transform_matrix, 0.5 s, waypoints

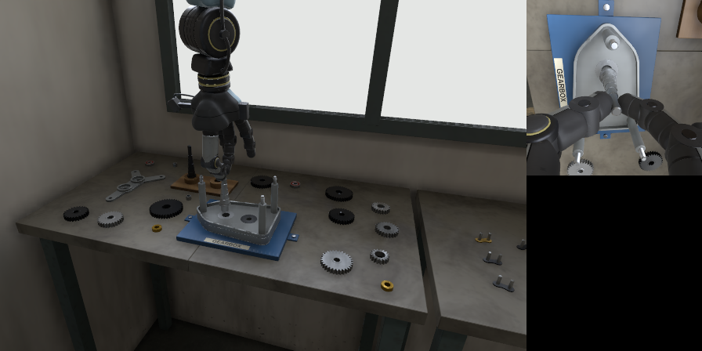R 518 294 149, 10 6 -99, 83 54 12, 2, tips 0 -13 175, 30 95 176, 0 13 178, -30 95 176. Camera 147 -300 463, 57 70 -43, 78 -63 1
matrix: -0.542 0.834 0.098 0.518 0.840 0.539 0.064 0.294 0.001 0.117 -0.993 0.149; gripper: 0.002; thumb: 0.000 -0.013 0.175; index: 0.030 0.095 0.176; middle: 0.000 0.013 0.178; ring: -0.030 0.095 0.176

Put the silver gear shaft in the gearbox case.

matrix: -0.542 0.834 0.098 0.519 0.840 0.538 0.065 0.294 0.001 0.118 -0.993 0.137; gripper: 0.000; thumb: 0.000 0.017 0.158; index: 0.030 0.094 0.176; middle: 0.000 -0.034 0.147; ring: -0.030 0.094 0.176
